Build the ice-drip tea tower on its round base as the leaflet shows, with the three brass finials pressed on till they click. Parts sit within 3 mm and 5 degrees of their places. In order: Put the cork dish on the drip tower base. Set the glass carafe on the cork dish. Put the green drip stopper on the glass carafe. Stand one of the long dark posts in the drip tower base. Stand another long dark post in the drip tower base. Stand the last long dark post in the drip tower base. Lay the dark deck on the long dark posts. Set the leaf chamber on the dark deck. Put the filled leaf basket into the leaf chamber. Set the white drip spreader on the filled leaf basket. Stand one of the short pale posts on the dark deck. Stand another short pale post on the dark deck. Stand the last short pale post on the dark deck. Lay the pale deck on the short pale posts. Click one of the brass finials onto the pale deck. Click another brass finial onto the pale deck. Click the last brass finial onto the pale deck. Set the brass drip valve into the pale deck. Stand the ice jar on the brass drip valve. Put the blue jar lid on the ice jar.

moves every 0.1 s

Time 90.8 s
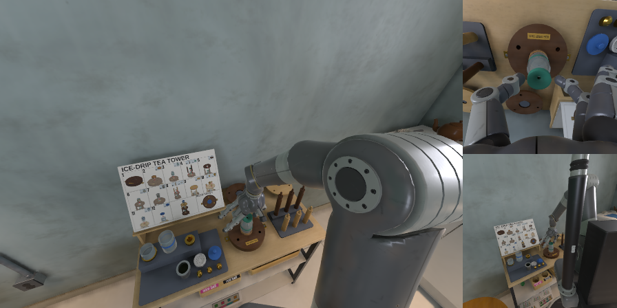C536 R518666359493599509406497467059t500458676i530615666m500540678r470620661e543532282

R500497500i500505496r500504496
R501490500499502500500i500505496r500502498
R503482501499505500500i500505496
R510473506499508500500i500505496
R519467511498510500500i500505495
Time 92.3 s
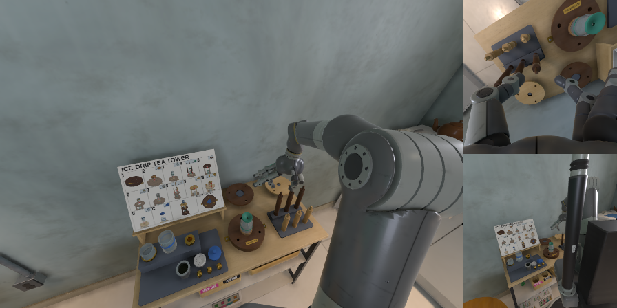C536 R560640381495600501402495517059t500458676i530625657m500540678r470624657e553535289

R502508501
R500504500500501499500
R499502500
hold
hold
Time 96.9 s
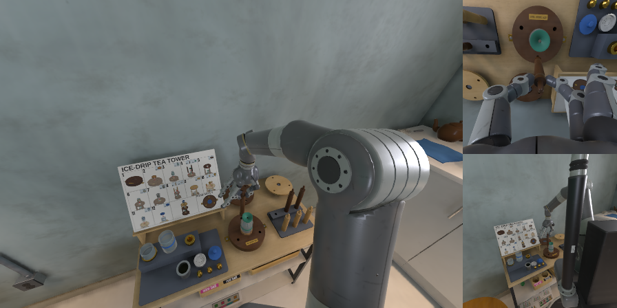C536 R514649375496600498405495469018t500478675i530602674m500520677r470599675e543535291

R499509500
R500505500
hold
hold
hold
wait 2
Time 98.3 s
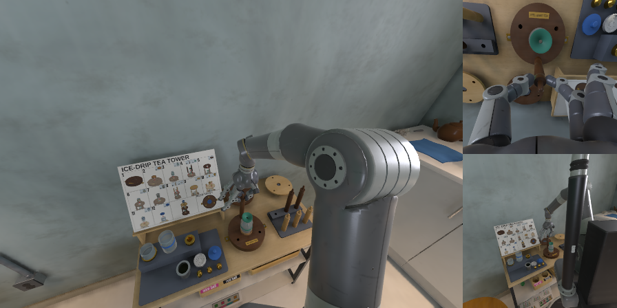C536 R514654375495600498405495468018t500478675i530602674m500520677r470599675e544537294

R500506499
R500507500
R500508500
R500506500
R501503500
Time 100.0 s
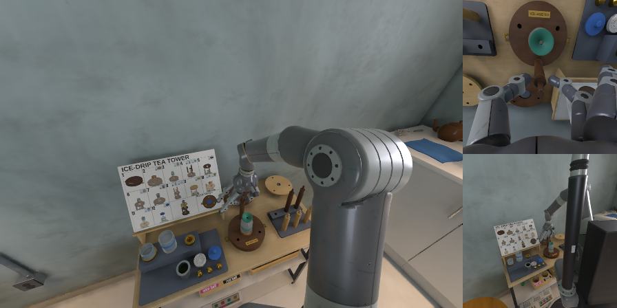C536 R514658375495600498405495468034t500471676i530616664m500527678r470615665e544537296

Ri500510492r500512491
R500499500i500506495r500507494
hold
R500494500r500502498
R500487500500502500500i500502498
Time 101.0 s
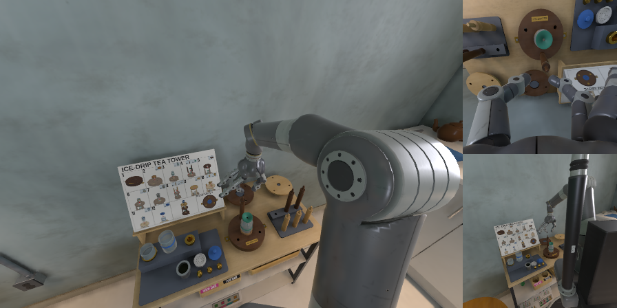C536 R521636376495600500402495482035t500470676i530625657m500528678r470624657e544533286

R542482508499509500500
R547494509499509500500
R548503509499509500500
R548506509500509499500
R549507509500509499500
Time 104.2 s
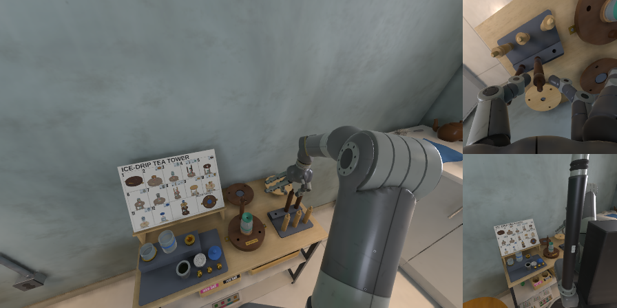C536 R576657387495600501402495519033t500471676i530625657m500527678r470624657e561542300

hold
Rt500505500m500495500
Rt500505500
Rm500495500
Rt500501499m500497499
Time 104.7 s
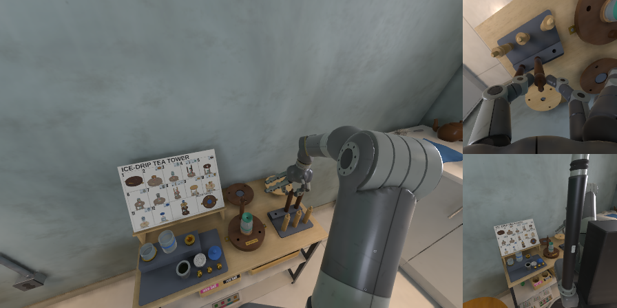C536 R576657387495600501402495519021t500477676i530625657m500521678r470624657e561542300

Rt500506498i500495504m500489496r500496504
Rt500511496i500493506m500482493r500493506
Rt500513495i500493506m500481492r500493506
R500495500t500514495i500492506m500481492r500492506
R500486500i500492506r500492506
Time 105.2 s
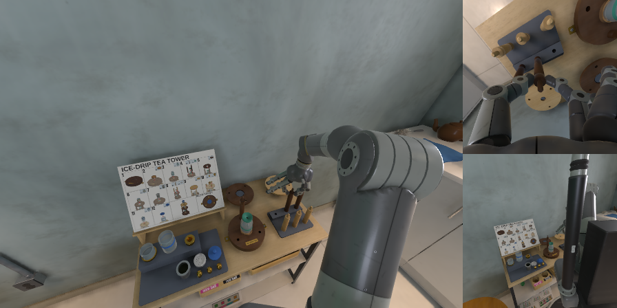C536 R576656387495600501402495519018t500478675i530615665m500519677r470616664e561542300

R497476498500499500500i500492506r500492506
R492468495500497500500i500492505r500492505
R482466490500495500500i500492505r500492505
R469471482500494500500i500492505r500492505
R461476477499493500500i500492504r500492504
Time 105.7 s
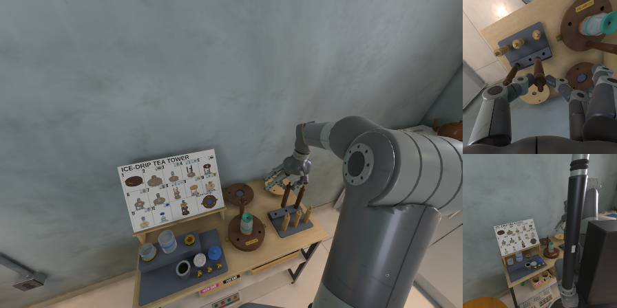C536 R565640380495600501401495511018t500478675i530603673m500519677r470603673e556536290

R458478475499493500500
R458479475499493500500
R458479475499494500500i500495502r500496502
R458479476499494501500
R458479476499493501500
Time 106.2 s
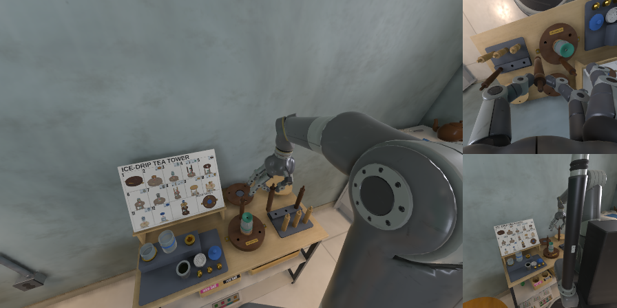C536 R542628367495600500400495498018t500478675i530595676m500519677r470596676e546530274

R458479476500493500500
R458479475499493500500
R457481475499493501500
R457485475499493501500
R459497476499494500500
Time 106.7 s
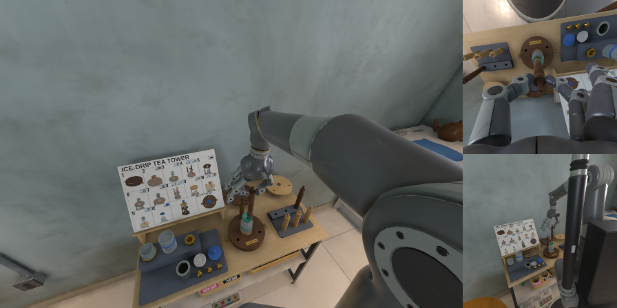C536 R518618353495600500401496484018t500478675i530595676m500519677r470595676e540527259

R463516479499494500500
R473533485499493501500
R486545492500493501500
R495550497500493501500
R499549499500494501500
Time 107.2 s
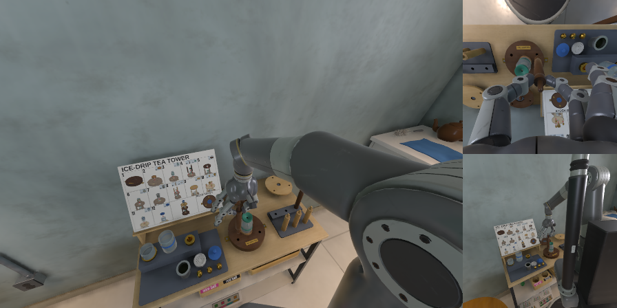C536 R508640347496600498404495472018t500478675i530595676m500519677r470595676e539528262

R501540500500495501500
R501526500501496501500
R501514501
R501507500
hold
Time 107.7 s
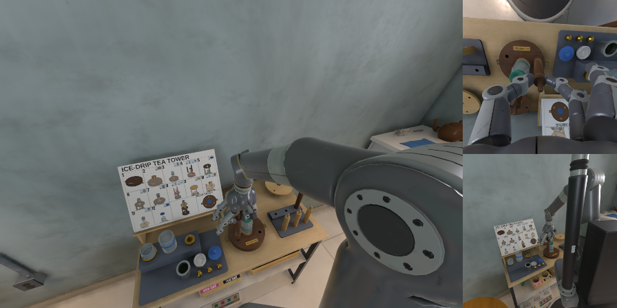C536 R508651347495600498406495467018t500478675i530595676m500519677r470595676e540529269

R500501500
R500500500
hold
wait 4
R501503500
R501506500
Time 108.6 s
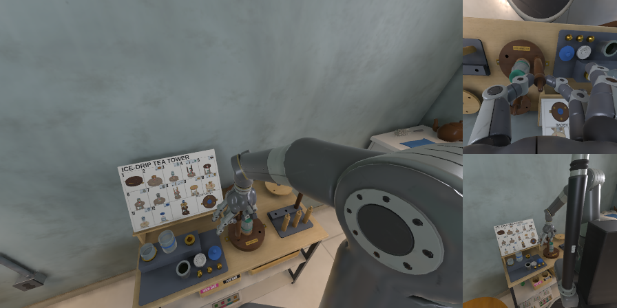C536 R508651347495600499406495468018t500478675i530595676m500519677r470595676e540529270

R501507500
R501506500
R500505499
R500506500
R500507500
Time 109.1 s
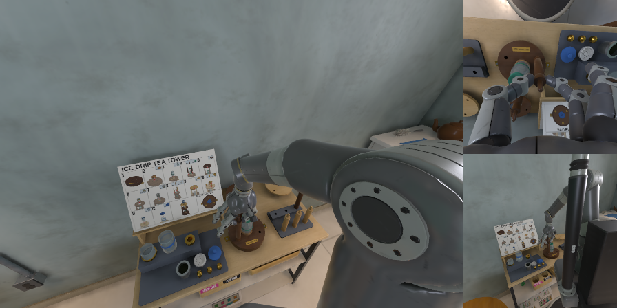C536 R508655347495600499406495468018t500478675i530595676m500519677r470595676e540529272

R500508500
R500506500
R500503500
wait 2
Rt500507498m500490497
Rt500501500m500499500
Rt500498500m500501500
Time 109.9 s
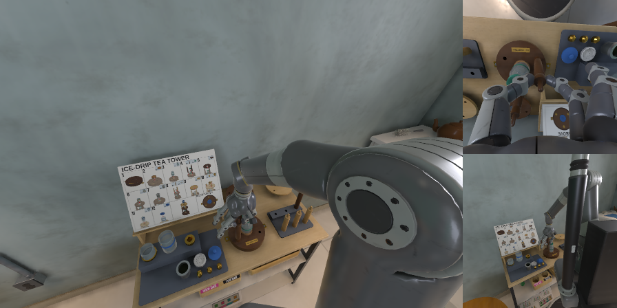C536 R508657347495600499406495467020t500477676i530595676m500521678r470595676e540530274

Rt500497500m500502500
Rt500496500m500503500
Rt500494500i500509496m500506500r500508496
Ri500517491r500517491
Ri500517490m500504500r500520487
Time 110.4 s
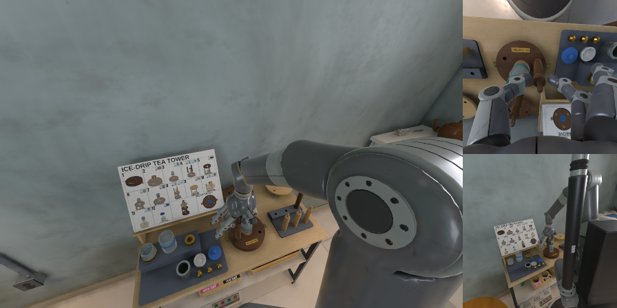C536 R508658347495600499406495468032t500471676i530606671m500526678r470608670e540530274

Ri500516489r500518487
Ri500514489
Ri500511492r500509493
R500499500i500507495
R500493500
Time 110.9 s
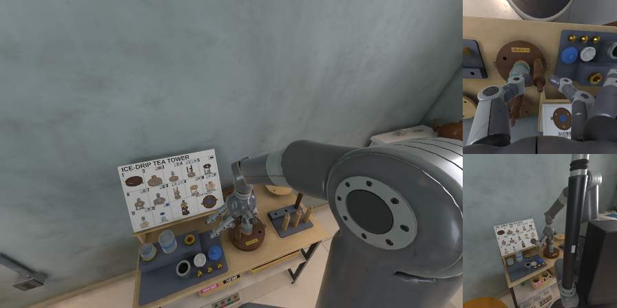C536 R508657347495600499406495467034t500470676i530624657m500528678r470624657e540530274

R500485500
R502474501
R505462502
R513457507
R524460513
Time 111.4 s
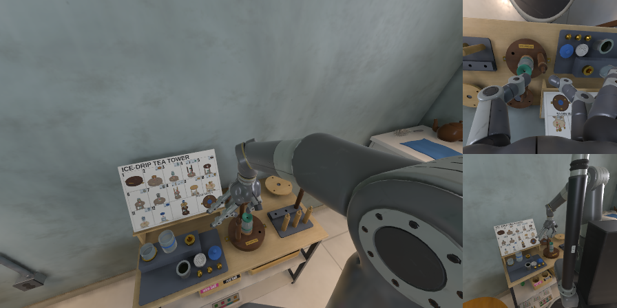C536 R512639349495600499406495467035t500470676i530624657m500528678r470624657e540528264

R535471519
R542484523
R546495525499500499500
R548502526
R547505525
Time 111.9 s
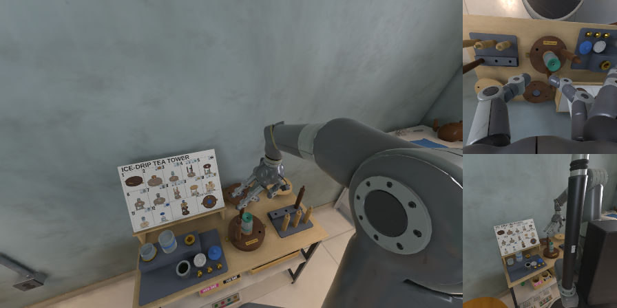C536 R536633362495600498406494467035t500470676i530624657m500528678r470624657e544529270

R547506525
R547506525
R547506525
R546505525
R547505525
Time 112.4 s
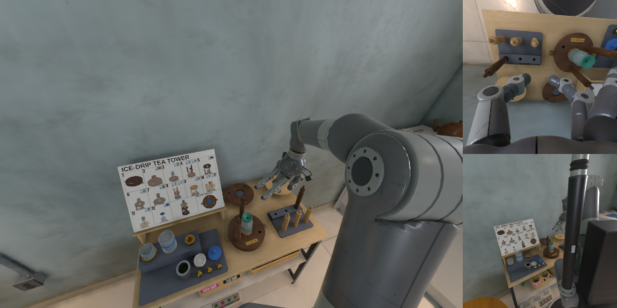C536 R562636376495600498406494467035t500470676i530624657m500528678r470624657e552533284

R547505525
R546505525
R545505525
R543506523
R534507518
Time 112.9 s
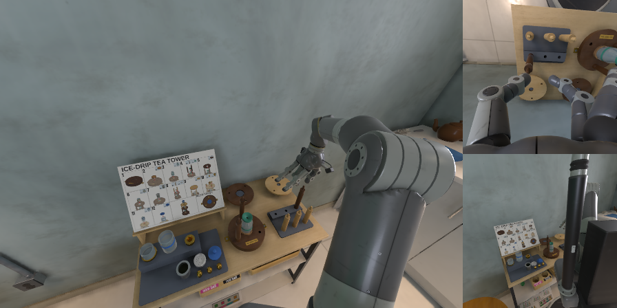C536 R587639389495600498406494467035t500470676i530624657m500528678r470624657e563542299

R520509510
R508508505
R502505502
R500502500
hold
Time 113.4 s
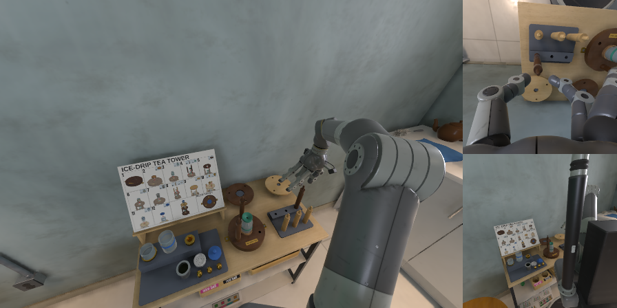C536 R591642391495600498406495467035t500470676i530624657m500528678r470624657e566545302

hold
R500500500
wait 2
R500508501
R500517502
R500525501
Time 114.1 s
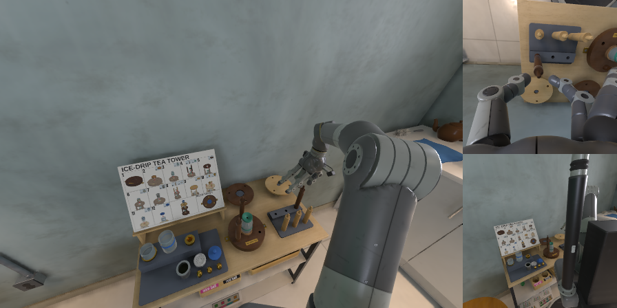C536 R591648392495600498406495468035t500470676i530624657m500528678r470624657e567546303

R500527500
R500522500
R500515500
R500509499
R500505500
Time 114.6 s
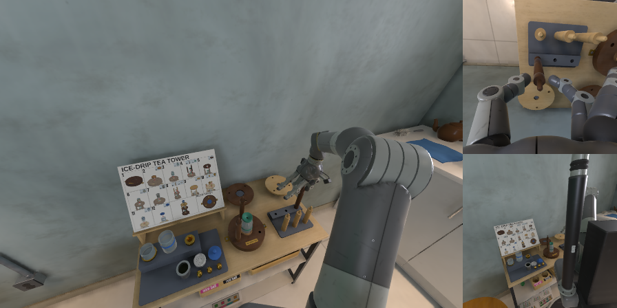C536 R591657392495600498406495467035t500470676i530624657m500528678r470624657e568548306

hold
hold
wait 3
Rt500505500m500495500
hold
Rm500495500
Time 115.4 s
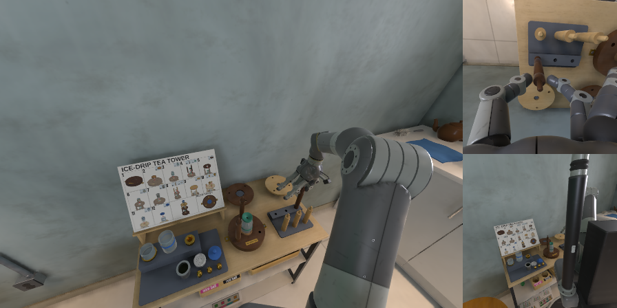C536 R591657392495600498406495467027t500474676i530624657m500524678r470624657e568548307

Rt500505500m500495500
Rt500504500m500495500
Rt500504500m500495500
Rt500502499m500496498
Rt500507497i500497502m500489495r500497502
Rt500512495i500493506m500481492r500493506
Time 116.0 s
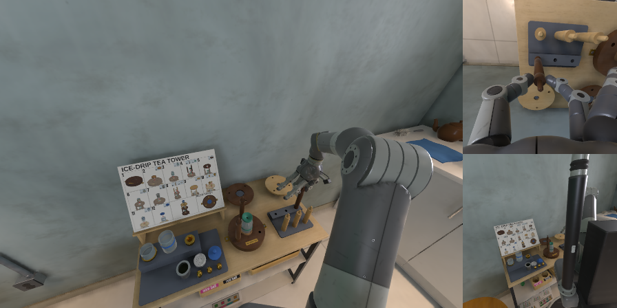C536 R591657392495600498406495467020t500477676i530623658m500520678r470623658e568548307

Rt500513495i500493506m500481492r500493506
R500495499i500492506m500481493r500492506
R500486500i500492506r500492506
R498475499i500492506r500492506
R495465497i500492505r500492505
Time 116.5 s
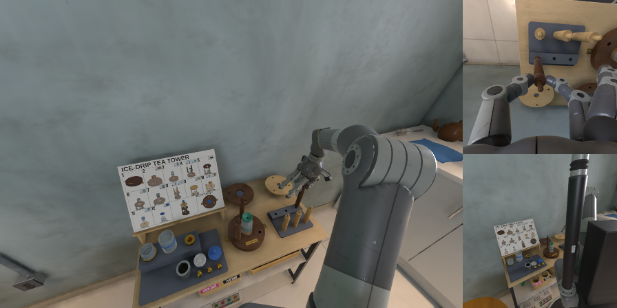C536 R591651392495600499406495467019t500478675i530612667m500519677r470612667e567546304

R486463491i500492505r500493504
R473468483
R463479476i500494503r500495503
R458491473r500494503
R456499472
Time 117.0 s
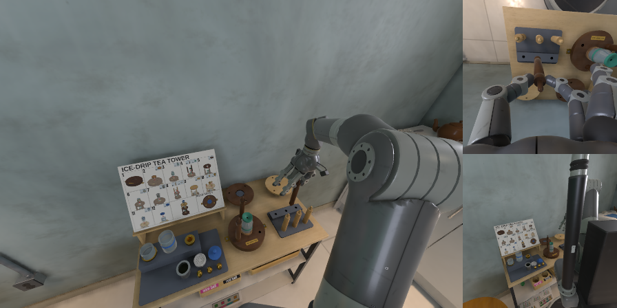C536 R575637382496600499406496467018t500478675i530601674m500519677r470602673e558537291

R454502472i500496502r500496502
R455502471i500496502r500496502
R455501471
R455501471
R456502472i500498501r500498500
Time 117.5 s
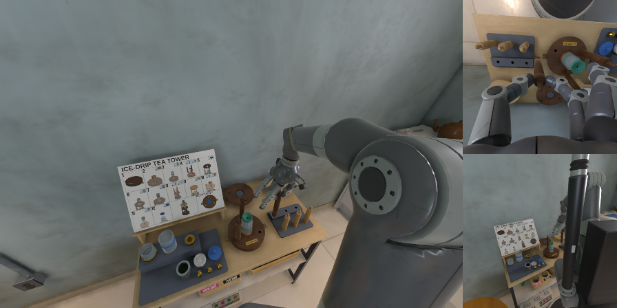C536 R550638366496600499405496468018t500478675i530597676m500519677r470596676e548530276

R460510475
R468523480
R479527487
R491521494
R499513498
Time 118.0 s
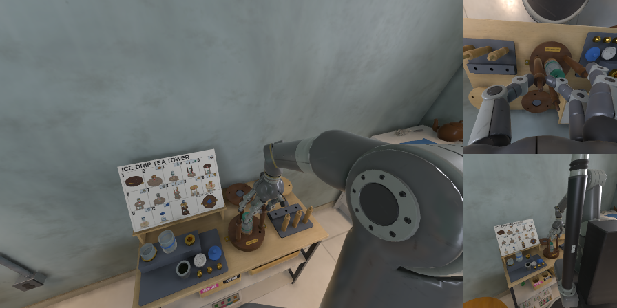C536 R535649356496600498406496468018t500478675i530596676m500519677r470595676e545529272

R501507500
R500503500
hold
R500500500
hold
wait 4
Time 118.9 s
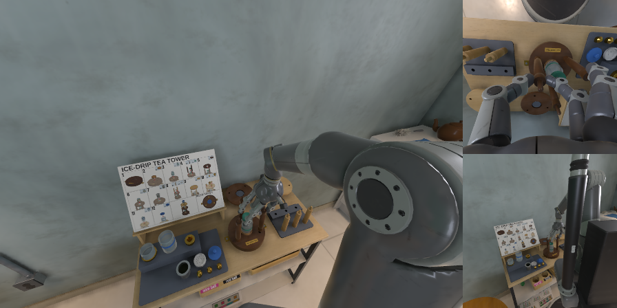C536 R535651356495600498406495467018t500478675i530596676m500519677r470595676e545530274

R500503500
R499506500
R499507500
R499506500
R500505500
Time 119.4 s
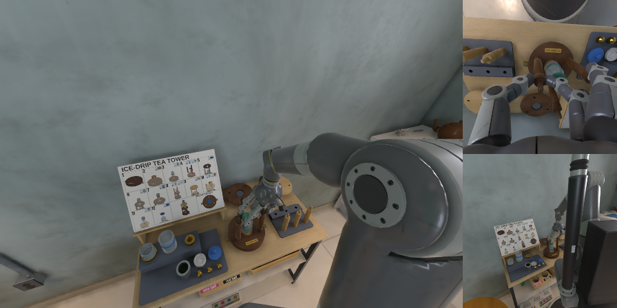C536 R535654356495600498406495468018t500478675i530596676m500519677r470595676e545530275

R500506500
R500507500
R500508500
R500506500
R500503500
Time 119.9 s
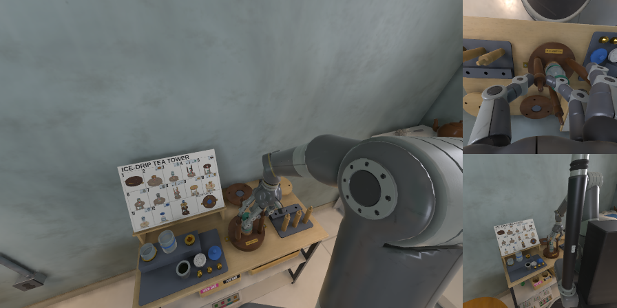C536 R535658356495600498406495468018t500478675i530596676m500519677r470595676e546531278

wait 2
Rt500506498m500490497
Rt500499500m500499500
Rt500498500m500501500
Rt500497500m500503500
Rt500497500m500504500
Rt500492500i500508496m500509500r500509496
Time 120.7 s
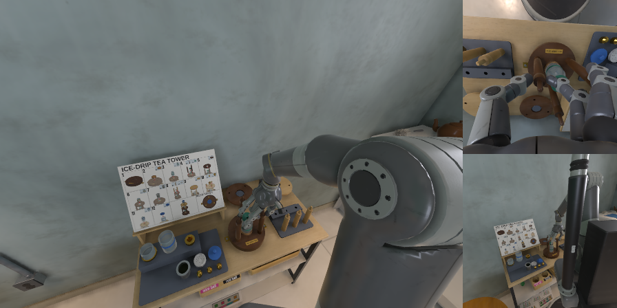C536 R535658356495600498406495467026t500474675i530596676m500523678r470595676e546531278

Rt500489500i500517490m500513500r500516491
Rt500490500i500517490r500517490
Ri500516489r500516490
Ri500514490r500511492
Ri500510492r500510493
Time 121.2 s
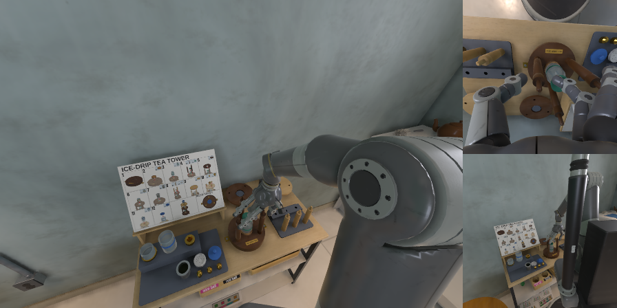C536 R535658356495600498406495467049t500463675i530620661m500535678r470618662e546531278

Ri500506495r500507494
R500499500r500505496
hold
R500494500i500501499r500504496
R500485501
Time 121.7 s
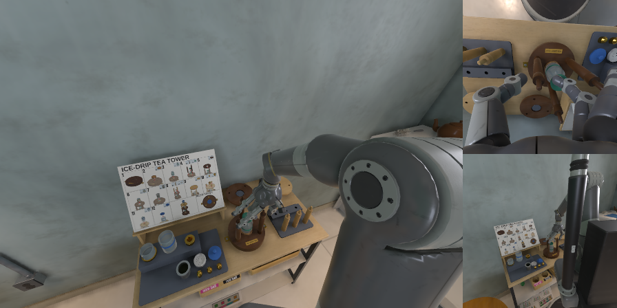C536 R535656356495600498406495467049t500463675i530624658m500535678r470622659e546530277

R498474506
R495465513r500504496
R492466522500497500500
R489475532500492500500
R486487537499487499500
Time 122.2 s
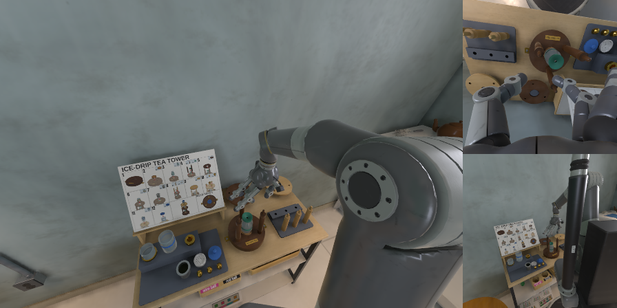C536 R530640368496600498409495459049t500463675i530624657m500535678r470622660e545531278

R485496539500484499500
R486501539501482499500
R486502538501482499500
R486503538501482500500
R486503537501482500500
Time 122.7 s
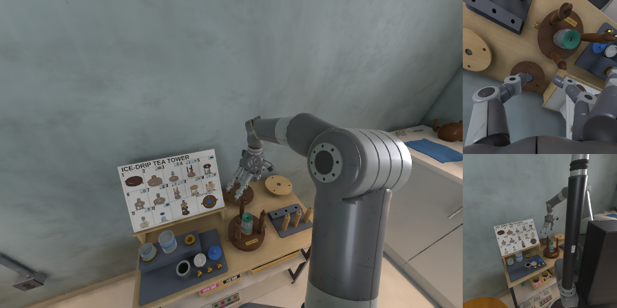C536 R523640389498600497428496431049t500463675i530624657m500535678r470622660e547539298

R486504537501482499500
R486506537502482499500
R487511536502483500500
R488517534502484500500
R489528530501488500500
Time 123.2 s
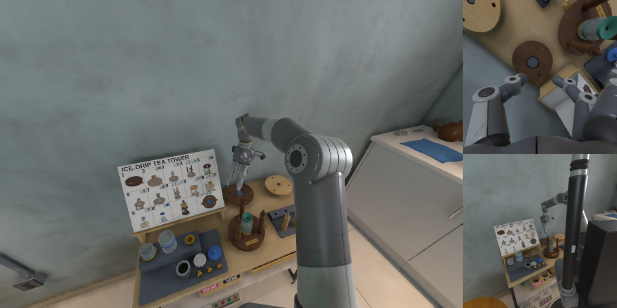C536 R515647409499600498454498411049t500463675i530624657m500535678r470622660e545552317

R491539525501495500500
R494547517
R497551508
R499552502
R500550500
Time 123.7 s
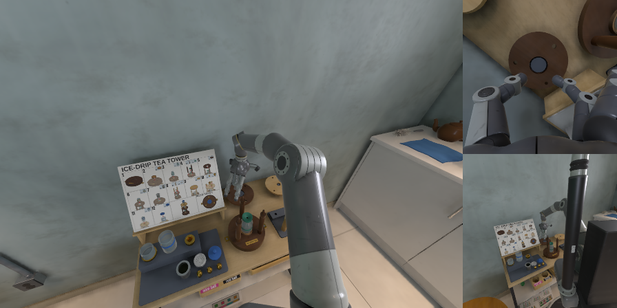C536 R513673416500600498456498410050t500463675i530624657m500535678r470622660e543566330

R501540499
R500526499
R501515500r500502498
R500513499
Rr500499501
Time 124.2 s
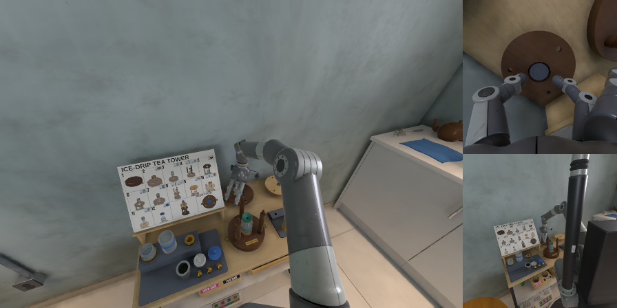C536 R513683416496600495456494411050t500463675i530624657m500535678r470629652e544573334

R498507497
hold
Rr500497503
hold
Rr500496504
hold
Rr500495504
R499506498r500495504
Rt500495501m500505501r500500501
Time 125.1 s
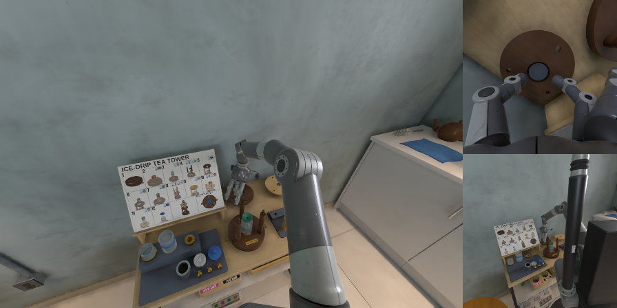C536 R513683416495600495456493411050t500463675i530624657m500535678r470628653e545573335

Rt500474503i500499501m500524502r500499501
Rt500445497i500496502m500555496r500494505
Rt500430483i500498500m500566487r500490507
Rt500441478i500498500m500549485r500493506
Rt500464481i500498501m500529486
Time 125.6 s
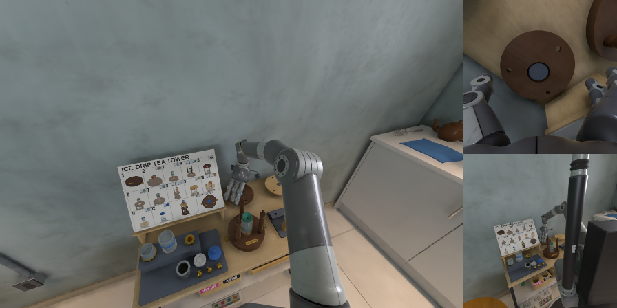C536 R513683416495600494456493411153t500391664i530621659m500605668r470629652e545573335

Rm500517490r500492507
Rr500491507
Rr500489508
Rt500498498r500487509
Rt500498498r500487509
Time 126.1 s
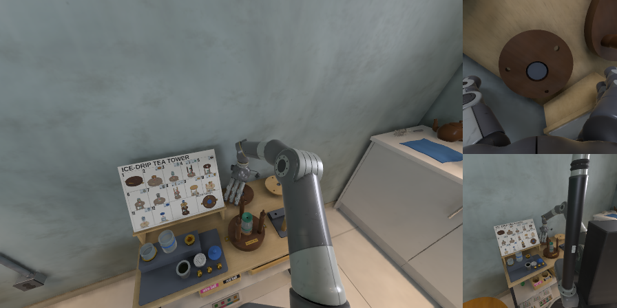C536 R512683416494600494456492410153t500381657i530619660m500618661r470626655e545573335

R500505500t500511510i500490506m500491505r500480512
R501500500t500513511i500486509m500487508r500479514
R501497501t500507506i500489507
R502496503t500506505i500493505m500493505r500483511
R502496502
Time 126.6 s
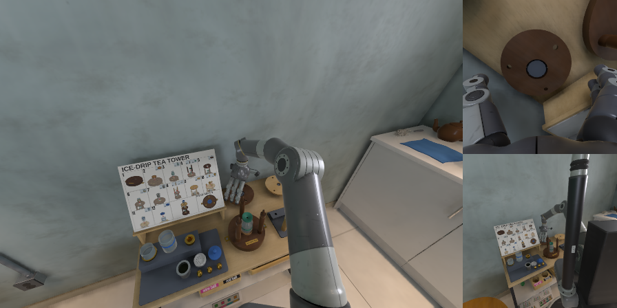C536 R513680416497600496457495410153t500391666i530606669m500605669r470613664e545571333

R502498500t500503502i500498501m500499501r500499501
Rm500499500r500495503
Rt500501500
R500499500r500492505
R500499500
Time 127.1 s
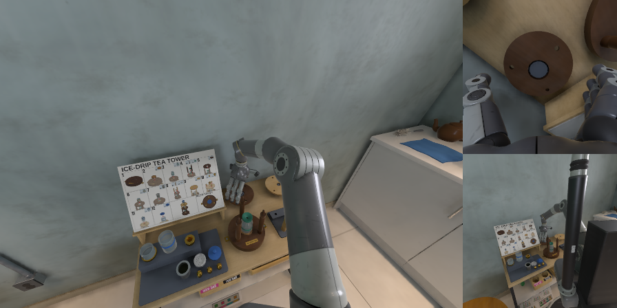C536 R513679416499600499456498410153t500394667i530604670m500604669r470605669e544569332

hold
hold
hold
R500509500
R501518500
R501525500
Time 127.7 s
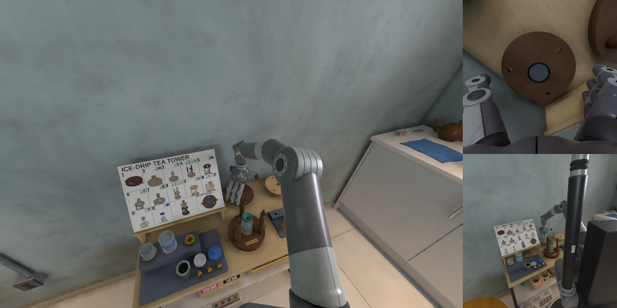C536 R513684416500600499456499410153t500394667i530604669m500604669r470604670e544570333

R500526500
R500523500
R500516500
R500509500
R500504500
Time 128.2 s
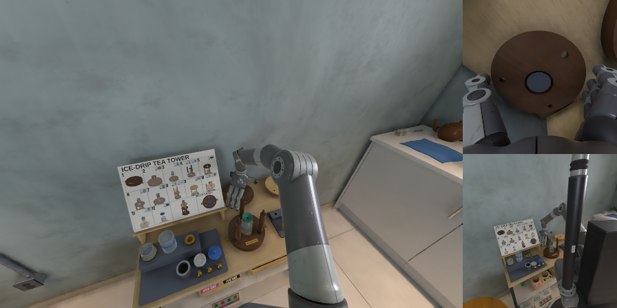C536 R513694416500600499456499410153t500394667i530604669m500604669r470604670e543576336

R500502500
hold
hold
R500493500
R500485500
